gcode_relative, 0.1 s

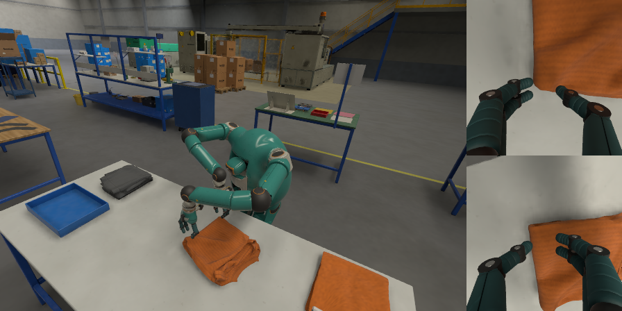R 316 119 88, -2 6 -100, -24 97 6, 36, tips 0 -27 146, 12 26 146, -12 26 146. L 520 174 97, 2 -6 -100, -24 97 -6, 35, tips 0 27 145, 12 -26 146, -12 -26 147. Base. Camera 804 921 909, -51 -74 -45, -84 55 5

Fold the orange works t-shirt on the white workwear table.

T1 G91 G1 X0.5 Y0.9 Z-2.0 A0.0 B0.0 C0.0 S36.3
T2 G91 G1 X0.0 Y-0.1 Z-3.0 A0.0 B0.0 C0.0 S35.7
